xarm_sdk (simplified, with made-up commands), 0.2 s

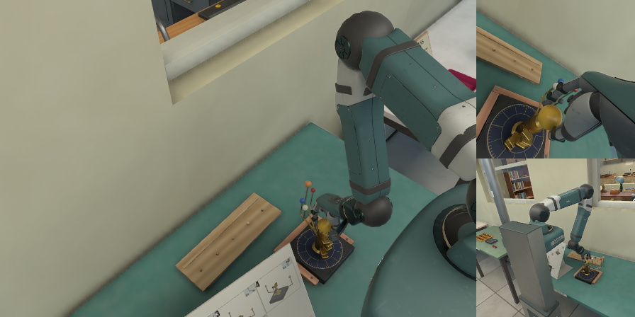R 358 -95 151, 0 0 -100, 94 -35 0, 12, tips -1 27 124, 32 63 126, 6 45 70. Base. Camera 94 458 1062, 49 -46 -74, -71 -71 -3
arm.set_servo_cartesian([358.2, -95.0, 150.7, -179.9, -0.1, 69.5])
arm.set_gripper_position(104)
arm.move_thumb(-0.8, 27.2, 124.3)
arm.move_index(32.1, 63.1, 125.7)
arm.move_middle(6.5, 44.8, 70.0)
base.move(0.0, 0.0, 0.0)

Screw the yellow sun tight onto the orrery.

arm.set_servo_cartesian([357.9, -94.8, 150.7, -179.9, 0.0, 69.5])
arm.set_gripper_position(0)
arm.move_thumb(8.2, 31.2, 124.3)
arm.move_index(25.1, 58.1, 123.7)
arm.move_middle(6.4, 44.8, 70.1)
base.move(0.2, 0.0, 0.0)
